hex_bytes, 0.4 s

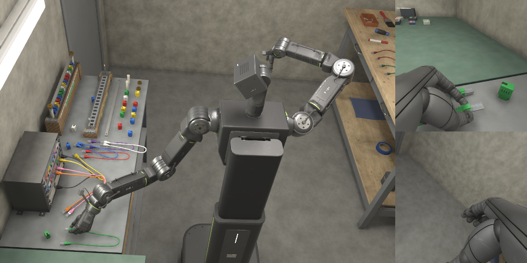R 465 1234 1714, 0 100 0, -2 0 100, 81, tips 13 -10 103, 18 89 104, 3 90 105, -11 90 102, -24 88 86. L -399 1553 918, -68 73 -1, -2 0 100, 2, tips 12 -28 104, 13 -48 105, 6 -37 56, -8 -33 51, -18 -33 45. Base. Camera 1588, 6 71 70, 100 -8 0

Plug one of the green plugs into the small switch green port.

7FE8058028008008000008008008008008008008008008008008008008008008007F5B044E08167E27F4FFF8008008008008008008017F87E17FB7FB7E17FD7EE7EA800800800
